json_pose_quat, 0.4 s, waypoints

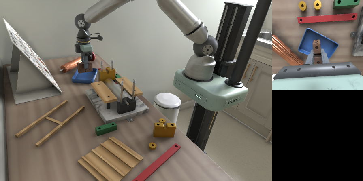R 557 -323 72, 0 0 -100, -3 100 0, 22. Base. Camera 851 637 506, -48 -72 -50, -86 51 8
{"arm": {"position": [0.557, -0.323, 0.072], "rotation": [0.002, -0.013, 1.000, -0.001], "gripper": 0.022}, "base": [0.000, 0.000, 0.000]}

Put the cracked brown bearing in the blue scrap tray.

{"arm": {"position": [0.556, -0.322, 0.046], "rotation": [0.001, -0.008, 1.000, 0.000], "gripper": 0.000}, "base": [0.000, 0.001, 0.000]}
